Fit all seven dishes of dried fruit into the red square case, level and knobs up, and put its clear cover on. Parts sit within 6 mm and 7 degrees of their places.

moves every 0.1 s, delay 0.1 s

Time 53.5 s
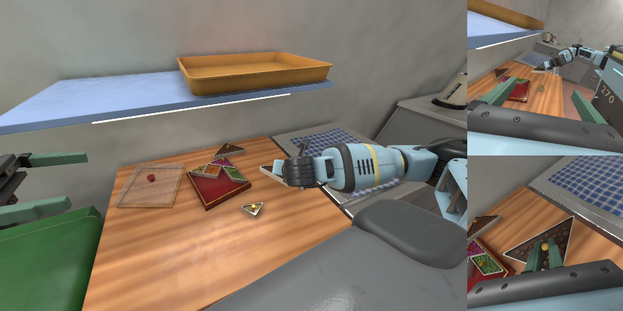C541 R547609355512568572599500484013e615556306 L432552293587523544546495411110e374588211

R474500500500481500500
R474500500500481500500
R475500500501481500500
R475500500501481500500
R475500500500482500500
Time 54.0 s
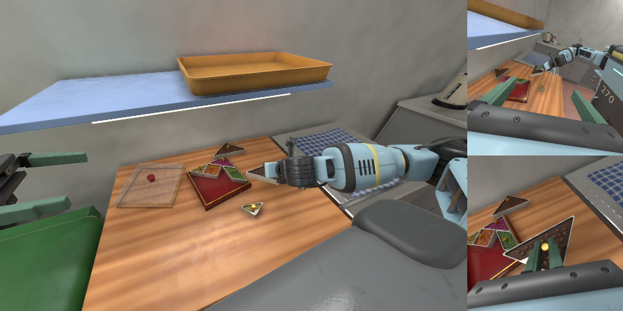C541 R534609355489568572599500516013e616556306 L432552293587523544546495411110e374588211

R474499500500482500500
R474499500500481500500
R474499500500481501500e497495503
R475499500500481501500
R475499500500481500500
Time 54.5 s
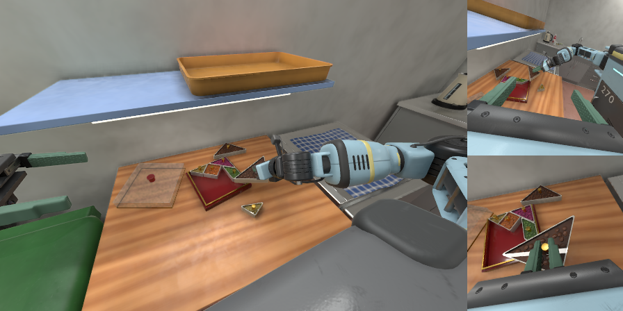C541 R520609355464568564587500549013e614555308 L432552293587523544546495411110e374588211

R475500499500482500500
R475500499501482500500
R475500499501481500500
R475499499500481500500
R475499499500481500500e486491511
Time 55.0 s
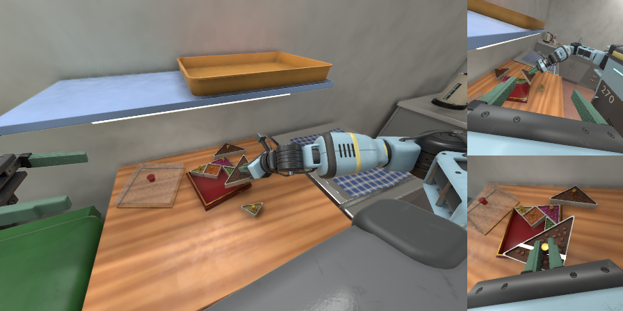C541 R507610355444568548565500576013e610554311 L432552293587523544546495411110e374588211

R475500499500481500500e483489512
R475500499500481500500e480488513
R475499499500481500500e479490513
R475500499500482500500e478494512
R475499499501482500500
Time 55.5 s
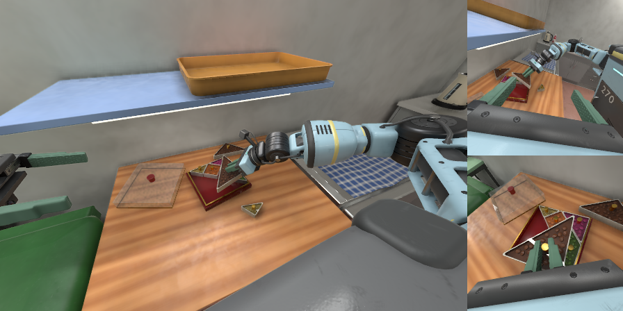C541 R493610354432569525534500594013e600549318 L432552293587523544546495411110e374588211

R476499499501481500500
R476502499500481500500
R475499499500481501500
R476499498500481501500
R477501499500482501500
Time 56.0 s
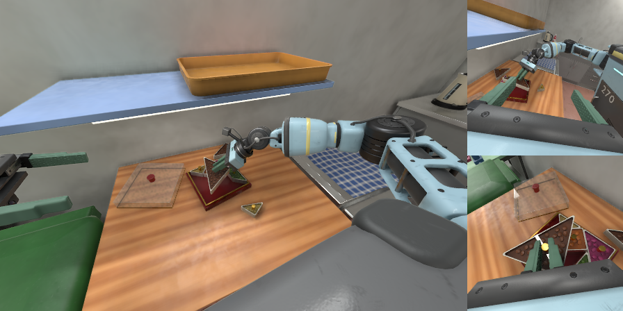C541 R478610354427568498497500600013e585555324 L432552293587523544546495411110e374588211

R479503499501484500500
R484506499501488500500
R490507499500492500500
R496507500
R499504500
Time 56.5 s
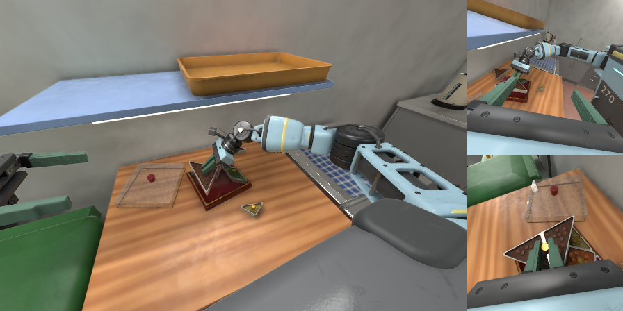C541 R470613354430568481474501597013e573561326 L432552293587523544546495411110e374588211

R500502500
hold
hold
hold
R500506500500499501500
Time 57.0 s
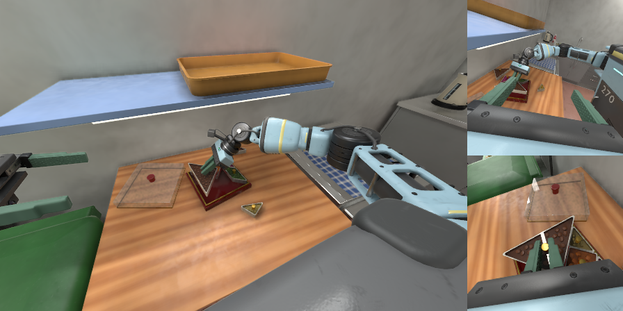C541 R470614354430568481474500597013e573561326 L432552293587523544546495411110e374588211

R499512500
R499517499
R499518500
R498519501
R497516501
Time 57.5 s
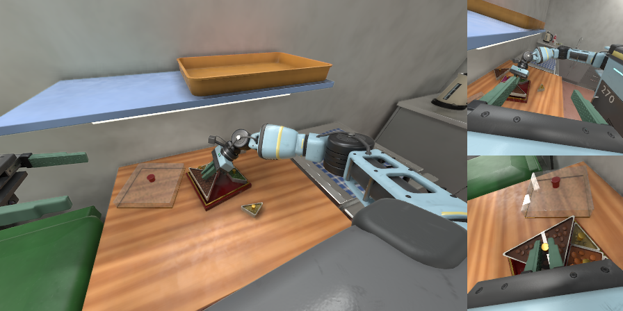C541 R469621354429568480473500596013e572565325 L432552293587523544546495411110e374588211

R497514502
R497511502
R498507501
R499504500
hold
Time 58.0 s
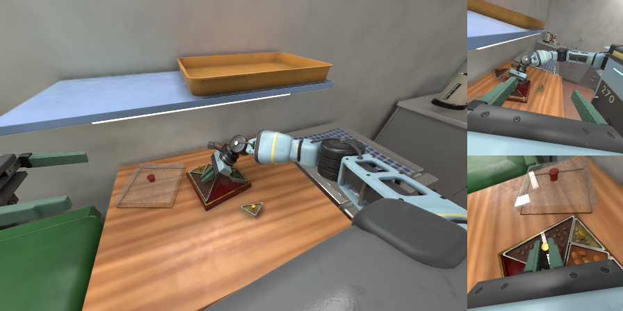C541 R468627355429568480473500596013e569569325 L432552293587523544546495411110e374588211

hold
hold
R500502500500500500513
hold
hold
R499500500501500500500
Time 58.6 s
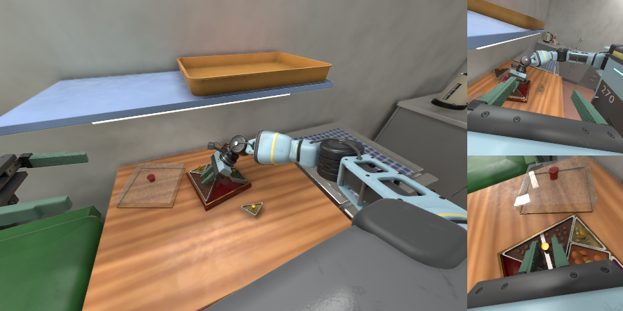C541 R468628355429568480473501596026e568570325 L432552293587523544546495411110e374588211

R501496500
R502490500
R507480500
R512470498e517480503
R522468495500502500503
